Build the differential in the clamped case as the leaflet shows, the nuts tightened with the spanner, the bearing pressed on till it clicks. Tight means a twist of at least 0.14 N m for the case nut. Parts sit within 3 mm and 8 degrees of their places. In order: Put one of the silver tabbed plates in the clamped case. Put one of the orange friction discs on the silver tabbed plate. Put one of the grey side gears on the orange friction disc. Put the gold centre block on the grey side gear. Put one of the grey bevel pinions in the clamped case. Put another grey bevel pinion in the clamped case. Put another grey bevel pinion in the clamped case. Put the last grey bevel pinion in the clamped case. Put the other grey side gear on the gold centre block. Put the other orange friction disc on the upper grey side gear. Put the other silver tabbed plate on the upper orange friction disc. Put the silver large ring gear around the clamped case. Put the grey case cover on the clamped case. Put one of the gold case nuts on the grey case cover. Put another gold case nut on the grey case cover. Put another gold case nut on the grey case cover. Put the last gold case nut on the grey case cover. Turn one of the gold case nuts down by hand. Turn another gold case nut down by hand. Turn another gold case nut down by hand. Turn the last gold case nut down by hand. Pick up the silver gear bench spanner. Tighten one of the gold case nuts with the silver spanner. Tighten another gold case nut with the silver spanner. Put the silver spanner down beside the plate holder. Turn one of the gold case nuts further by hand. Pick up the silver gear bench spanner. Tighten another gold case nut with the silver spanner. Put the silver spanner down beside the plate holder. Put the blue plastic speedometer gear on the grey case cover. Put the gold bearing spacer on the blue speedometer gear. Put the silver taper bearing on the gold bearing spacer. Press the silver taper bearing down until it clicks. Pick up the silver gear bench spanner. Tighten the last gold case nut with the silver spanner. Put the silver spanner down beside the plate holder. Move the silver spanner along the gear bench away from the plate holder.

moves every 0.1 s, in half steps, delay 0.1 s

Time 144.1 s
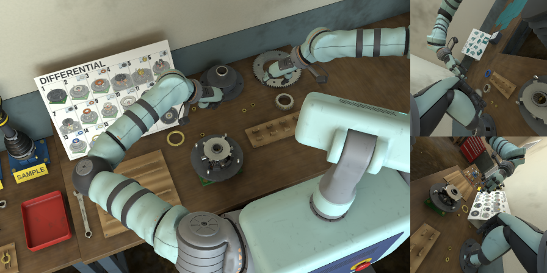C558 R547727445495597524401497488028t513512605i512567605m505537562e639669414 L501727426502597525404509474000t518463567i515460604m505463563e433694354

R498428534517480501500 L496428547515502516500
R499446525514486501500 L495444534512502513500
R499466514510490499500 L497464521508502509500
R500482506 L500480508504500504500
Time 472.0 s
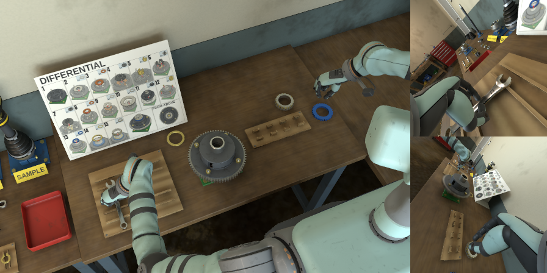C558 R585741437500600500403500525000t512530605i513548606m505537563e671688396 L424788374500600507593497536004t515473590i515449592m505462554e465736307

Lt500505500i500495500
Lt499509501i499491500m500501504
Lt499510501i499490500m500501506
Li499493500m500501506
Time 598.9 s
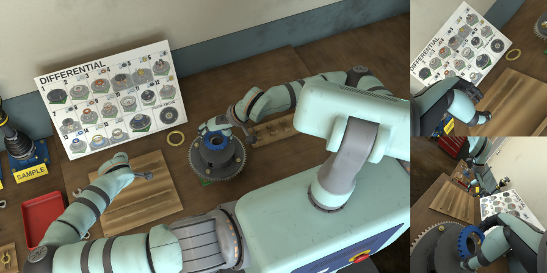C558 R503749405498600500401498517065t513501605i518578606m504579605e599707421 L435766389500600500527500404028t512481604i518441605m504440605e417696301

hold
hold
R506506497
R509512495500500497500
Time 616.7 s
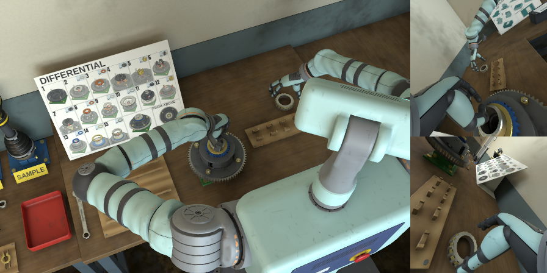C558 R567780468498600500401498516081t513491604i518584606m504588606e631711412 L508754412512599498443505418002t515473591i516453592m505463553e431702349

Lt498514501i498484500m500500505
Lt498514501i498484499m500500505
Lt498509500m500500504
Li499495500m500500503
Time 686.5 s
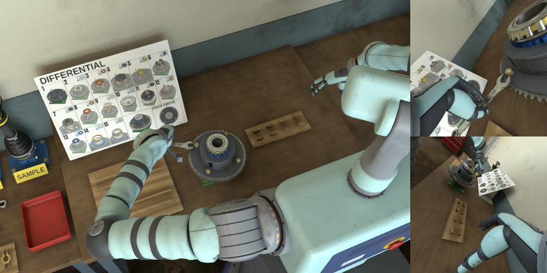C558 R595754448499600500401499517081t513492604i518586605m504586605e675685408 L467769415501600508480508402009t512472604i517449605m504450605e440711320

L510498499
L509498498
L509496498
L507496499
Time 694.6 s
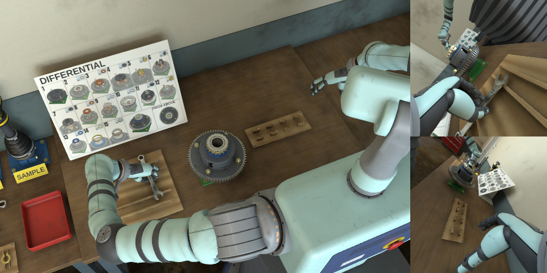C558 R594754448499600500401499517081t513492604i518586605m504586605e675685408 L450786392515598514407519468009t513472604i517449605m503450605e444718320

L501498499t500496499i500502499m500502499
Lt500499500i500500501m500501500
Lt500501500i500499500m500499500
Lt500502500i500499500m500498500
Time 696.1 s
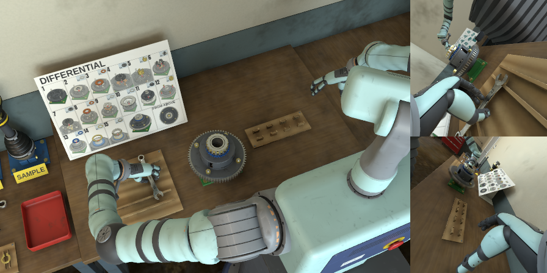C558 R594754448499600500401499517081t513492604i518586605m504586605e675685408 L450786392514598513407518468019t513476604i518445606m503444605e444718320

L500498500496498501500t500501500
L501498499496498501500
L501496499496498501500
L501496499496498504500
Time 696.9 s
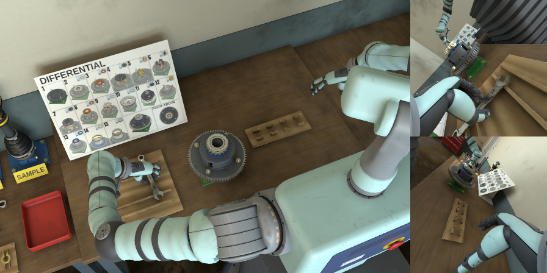C558 R594754448499600500401499517081t513492604i518586605m504586605e675685408 L450786392511599507407513465020t513477604i518444606m503444605e443717321

L501498499497498503500
L501498499496498501500
L501496499494498503500m500499500
hold
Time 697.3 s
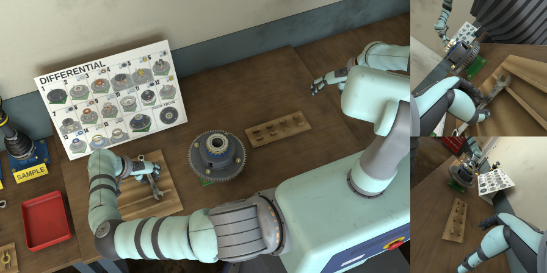C558 R594754448499600500401499517081t513492604i518586605m504586605e675685408 L450786393510599504408510463020t513477604i518444606m503444605e443716322

L500496500497498503500
L500496500497498503500
L501496499497500503500
hold
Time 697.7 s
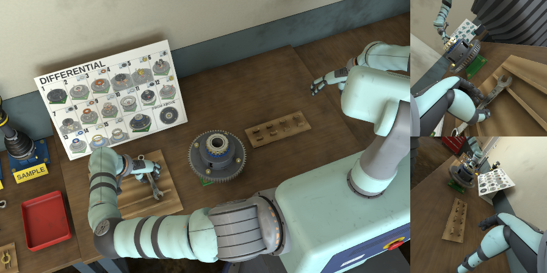C558 R594754448499600500401499517081t513492604i518586605m504586605e675685408 L450786393508600501408508462021t513477604i518444606m503444605e443715322

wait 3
L501498499
hold
hold
L500498497t500498500i500504500m500503500
Lt500496500i500506500m500505500
Li500506500m500505500
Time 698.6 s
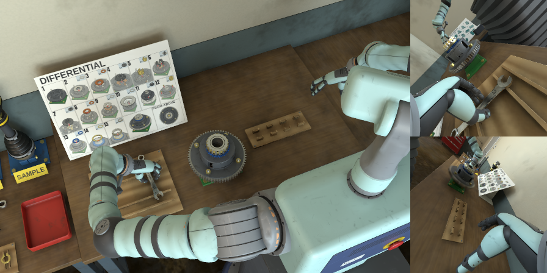C558 R594754448499600500401499517081t513492604i518586605m504586605e675685408 L450786393507600501408507462018t513476604i518446606m503445605e443715322

Lt500496500i500505500m500505500
Lt500497500m500504500
Lt500499500i500503499m501500500
Lt500495498i500505498m501501499
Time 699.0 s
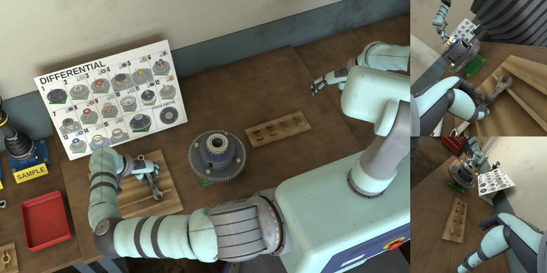C558 R594754448499600500401499517081t513492604i518586605m504586605e675685408 L450786393507600501408507462011t513474605i518450606m503450606e443715322

Lt501492498i500506498
hold
Lt501492498i499506498m500503499
hold
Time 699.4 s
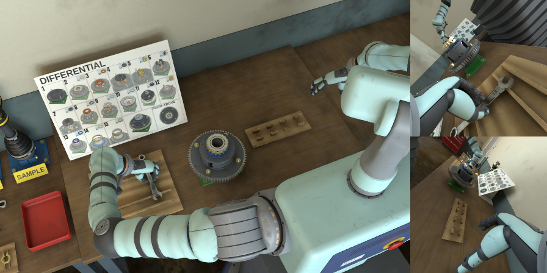C558 R594754448499600500401499517081t513492604i518586605m504586605e675685408 L450786393507600501408507462010t513473604i518451606m504450605e443715322

hold
L501490499
L501480499
L501472501500498500500
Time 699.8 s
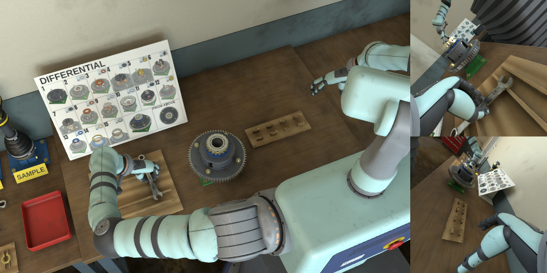C558 R594754448499600500401499517081t513492604i518586605m504586605e675685408 L450785393507600501408507462009t513473604i517451606m504450605e442715322

L502466509
L504462523499496499500
L509462537499496499500
L512456556500494500500
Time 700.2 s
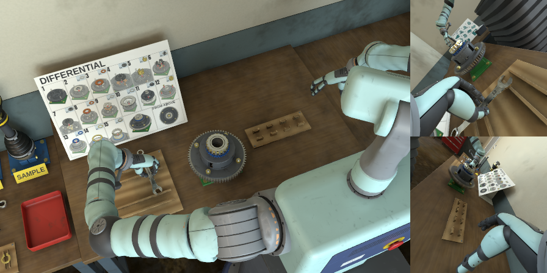C558 R594754448499600500401499517081t513492604i518586605m504586605e675685408 L451778396508600500409507460009t513473604i517451606m504450605e441712324

L516450572500490500500
L525448579500490500500e507480561
L534450580500492500500
L551462578500494500500
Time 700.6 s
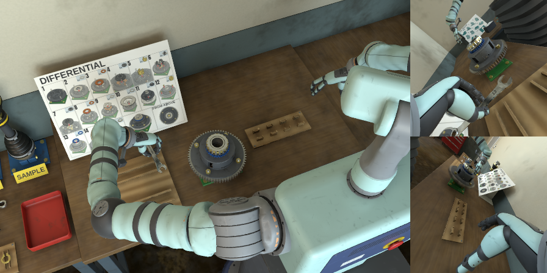C558 R594754448500600500401500517081t513492604i518586605m504586605e675685408 L455768412508600500411507454009t513473604i517451606m504450605e443708337

L565476573500496500500
L573482569
L576486567501498501500
L582494558
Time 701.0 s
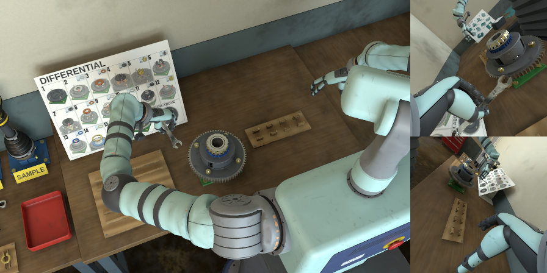C558 R594754448499600500401499517081t513492604i518586605m504586605e675685408 L469764429508600499412507452009t513473604i517451606m504450605e449708351

L582498550503502500500
L573502537503504500500
L562502528501504499500
L549504515
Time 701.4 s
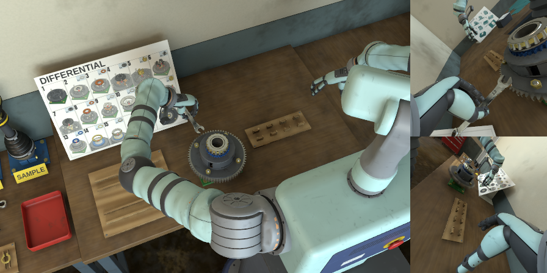C558 R595754448499600500401499517081t513492604i518586605m504586605e675685408 L486764439507600500412506454009t513473604i517451606m504450605e457710360

L536506508500502500500
L534508502500502500500
L528508499
L524508497e508502506
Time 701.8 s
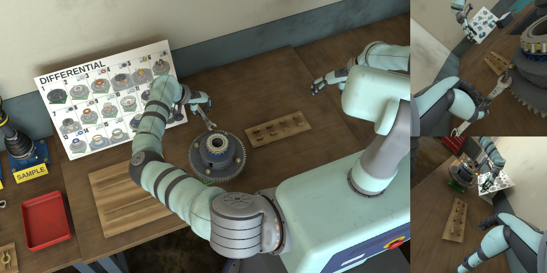C558 R595754448499600500401499517081t513492604i518586605m504586605e675685408 L495767442508600499411507455009t513473604i517451605m504450605e461712363

L519504497501502499500
hold
hold
hold
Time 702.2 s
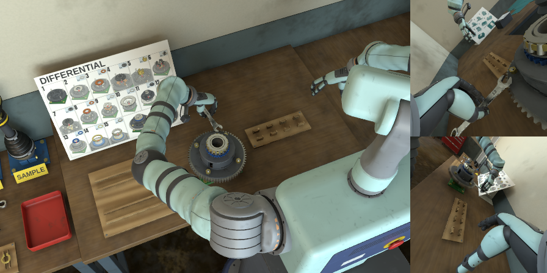C558 R595754448499600500401499517081t513492604i518586605m504586605e675685408 L498768442508600500410507456009t513473604i517451605m504450605e461712363

hold
L500498497
hold
hold
hold
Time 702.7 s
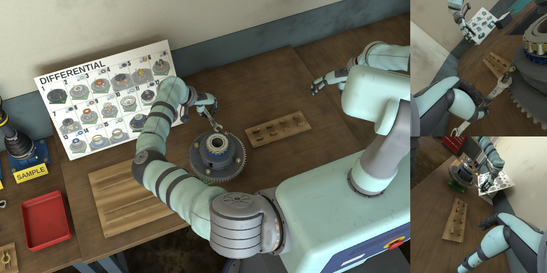C558 R595754448499600500401499517081t513492604i518586605m504586605e675685408 L498768442508600500411507456009t513473604i517451605m504450605e461712363

L503496497501504501500
L506496497501506501500
L509496498501508501500t500492497i500506498m500502499
L509498498501510501500
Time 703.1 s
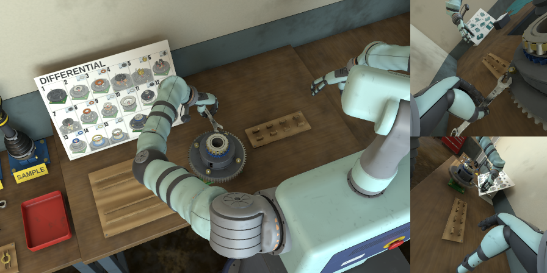C558 R595754448499600500401499517081t513492604i518586605m504586605e675685408 L499768442507600500409507460009t513473604i517451605m504450605e462712364

L509498498500510503500
L509496498499510501500
L509496498500510500500
L510498496503510500500
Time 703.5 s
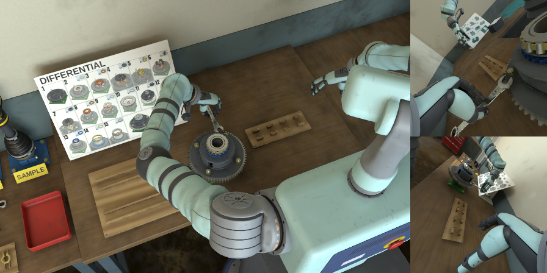C558 R595754448499600500401499517081t513492604i518586605m504586605e675685408 L501768442506600499406506467009t512473604i518451605m504450605e464712366

L510498493501508501500
L508498491
L506498489500502500500
L505498490
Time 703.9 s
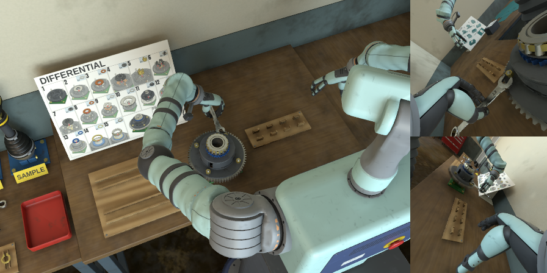C558 R595754448499600500401499517081t513492604i518586605m504586605e675685408 L503769440506600500405505471009t512473604i518451605m504450605e464712366

L503496492
L503496489
L505496488
Lt504492498
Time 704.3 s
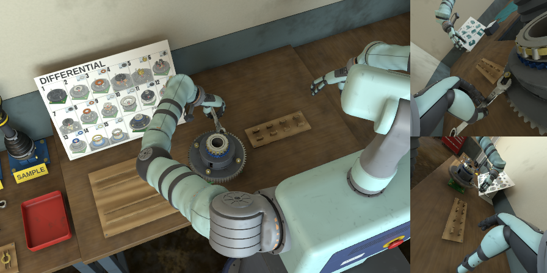C558 R595754448499600500401499517081t513492604i518586605m504586605e675685408 L504769440506600500405505471009t510473604i517451605m504450605e463713365

L503496492
hold
hold
L500498494
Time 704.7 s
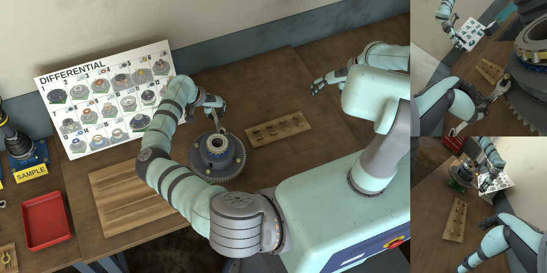C558 R595754448499600500401499517081t513492604i518586605m504586605e675685408 L504768439506600500405505471010t511473604i517451605m504450605e463713365

hold
hold
hold
L497496497
L496496501t505491498
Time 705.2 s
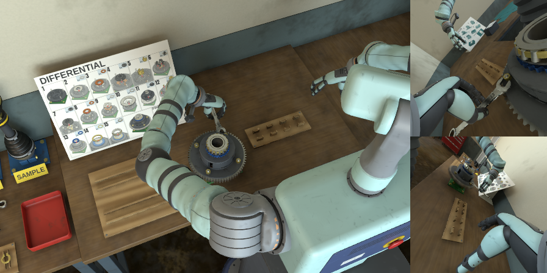C558 R595754448499600500401499517081t513492604i518586605m504586605e675685408 L504769439506600500405505471010t512473604i517451605m504450605e463713365

L497498503
L496498504
hold
hold
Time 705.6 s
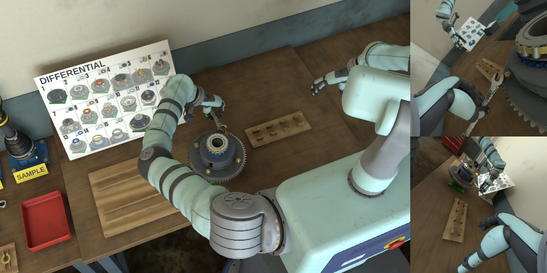C558 R595754448499600500401499517081t513492604i518586605m504586605e675685408 L503769440506600500405505471009t514473604i518450606m504451604e465713366

hold
Lt500492498
hold
hold
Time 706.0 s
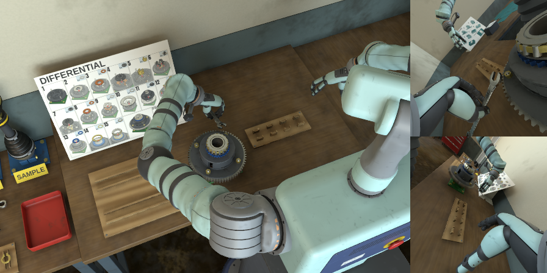C558 R595754448499600500401499517081t513492604i518586605m504586605e675685408 L503769440506600500405505471008t513472604i518450606m504452604e464712366

L500490497
L499480496
L497470494
L498460491
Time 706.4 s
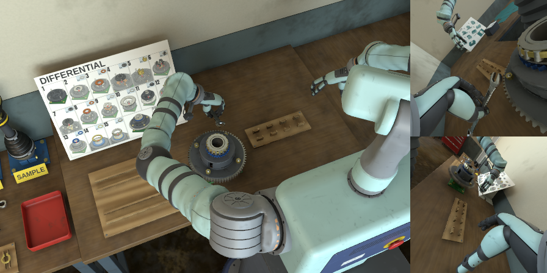C558 R595754448499600500401499517081t513492604i518586605m504586605e675685408 L503765440506600500405505471008t513472604i518450606m504452604e463711366

L495456488
L491456487
L476462482
L462470475
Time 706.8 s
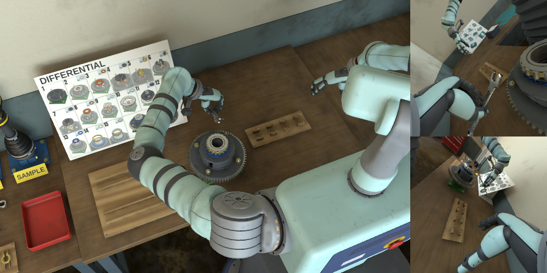C558 R595754448499600500401499517081t513492604i518586605m504586605e675685408 L500757438505600500405505471008t513472604i518450606m504452604e458707363

L449480467
L441488464
L437492463e468488464
L437494463
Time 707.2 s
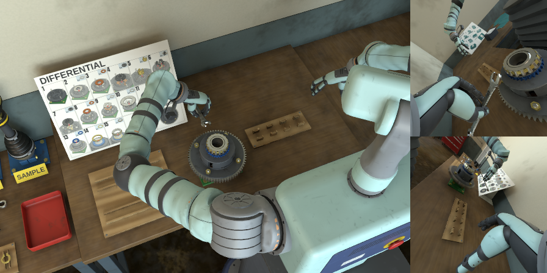C558 R595754448499600500401499517081t513492604i518586605m504586605e675685408 L488754431506600500405505471008t513472604i518450606m504452604e450705355

L440498460
L443502457
L446508455
L447514453
